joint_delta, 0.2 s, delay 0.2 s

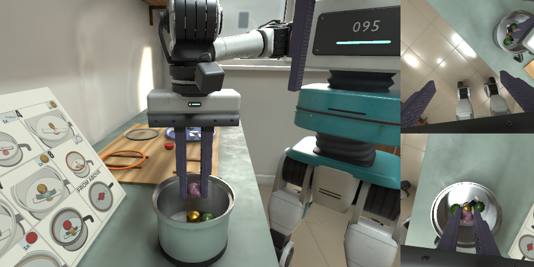R joints 80 23 -73 73 77 -100 2, 550 -138 120, -1 0 -100, 72 -69 0, 23. L joints 109 16 -84 80 -74 104 -112, 466 45 301, 0 0 -100, 0 -100 0, 128. Torso joints 379. Base. Camera 786 82 334, -71 -62 -33, -66 75 1

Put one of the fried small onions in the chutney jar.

R461462481439460558473497 B500500500
